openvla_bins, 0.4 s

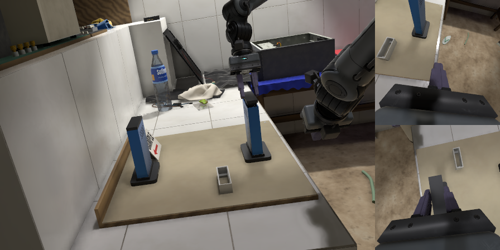R 196 -100 1119, 13 97 -19, -99 15 5, 33. L 315 20 865, 11 40 91, 99 -14 -6, 0. Base. Camera 529, -16 -93 -33

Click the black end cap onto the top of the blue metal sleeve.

129 133 130 128 128 128 1 128 128 128 128 128 128 1 128 128 128
